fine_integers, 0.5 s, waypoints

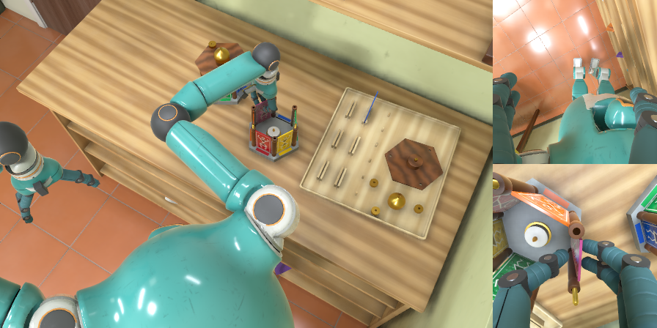R 455 -428 110, 6 0 -100, 99 10 6, 13, tips 0 -16 145, 12 15 147, -12 15 146. L 300 146 377, 0 0 -100, 0 -100 0, 126, tips 0 75 145, 12 -74 147, -12 -74 147. Base. Camera -225 -51 1257, 41 -19 -89, -47 -88 -3
45456,-42843,10970,20696,22958,629,1328,0,-1564,14520,1151,1480,14658,-1152,1468,14617,30006,14597,37683,-31407,-3,-36,12610,0,7515,14544,1152,-7408,14653,-1151,-7409,14653,0,0,0

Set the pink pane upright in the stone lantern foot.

45456,-42843,11170,21539,22156,602,900,0,-1164,14520,1151,1081,14658,-1152,1176,14618,29945,14656,37650,-31424,4,-1,12610,0,7515,14544,1151,-7409,14653,-1152,-7409,14653,34,-9,-4
